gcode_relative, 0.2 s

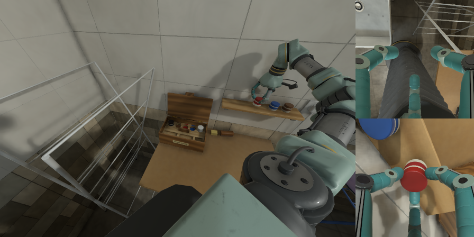R 252 -755 360, 7 -10 -99, 37 93 -7, 36, tips 0 -27 146, 22 13 146, -22 13 146. L 332 298 516, 26 0 -97, 91 -34 24, 55, tips 0 35 147, 30 -18 147, -31 -18 147. Base. Head -38 42. Camera 90 -54 719, 58 -45 -67, -61 -79 0

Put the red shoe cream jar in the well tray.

T1 G91 G1 X14.0 Y37.9 Z1.0 A0.3 B-0.3 C2.9 S20.9
T1 M100 (thumb) 0.0 2.5 -1.7
T1 M100 (index) -3.0 -1.0 -1.0
T1 M100 (middle) 3.6 -2.3 -1.8
T2 G91 G1 X0.0 Y0.0 Z0.0 A0.0 B0.0 C0.0 S55.0
